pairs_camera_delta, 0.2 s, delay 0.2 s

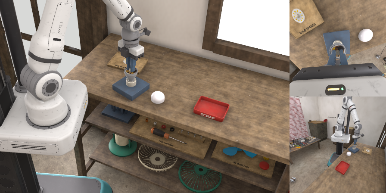R -59 -124 1577, -2 76 65, 72 46 -52, 13. Base. Camera 1051, 2 -76 -65

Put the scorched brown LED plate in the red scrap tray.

position x=+23 y=-22 z=-31 grip=-5 | base forward=+0 left=+0 turn_left=+0.0
